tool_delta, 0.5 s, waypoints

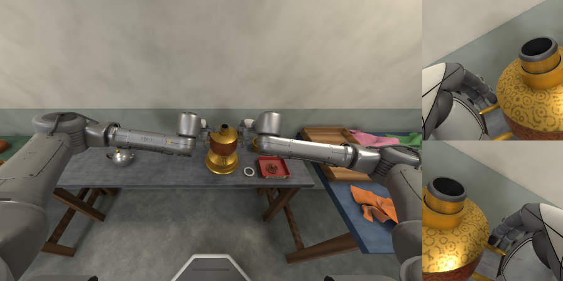R 144 508 502, -16 98 7, -1 -7 100, 62, tips 12 12 134, 25 91 135, 6 89 135, -11 86 132. L -24 507 500, 17 98 7, 0 7 -100, 62, tips 12 -13 134, 25 -93 136, 6 -89 136, -11 -88 131. Base. Head 0 46. Camera 683, 0 72 69, 100 0 0

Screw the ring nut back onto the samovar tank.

R490477443501497495510t499494500i500504500m500506500r500510500 L454497455499498500513t499507500i499496500m500493500r500492500 B500500500
